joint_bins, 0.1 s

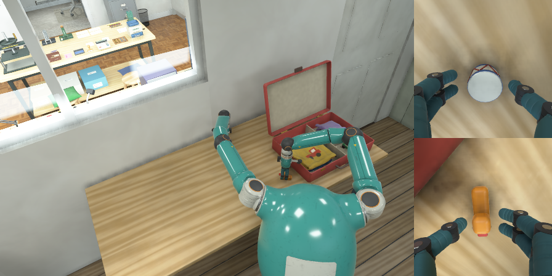R joints 131 28 -98 95 -75 68 91, 428 76 49, 1 0 -100, -100 2 -1, 44, tips 0 -31 145, 12 30 147, -12 30 146. L joints 110 61 -104 39 -64 78 -1, 649 447 39, 0 1 -100, 100 2 0, 71, tips 0 45 145, 12 -43 147, -12 -43 147. Torso joints 396. Base. Camera -691 199 1334, 72 20 -67, 19 -98 -9

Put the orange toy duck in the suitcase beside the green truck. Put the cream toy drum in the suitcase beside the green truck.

129 128 128 128 128 129 128 88 128 128 128 128 128 128 128 128 128 129 129 128 129 128 128 128 144 128 128 128 128 128 128 128 128 128 127 128 128 128
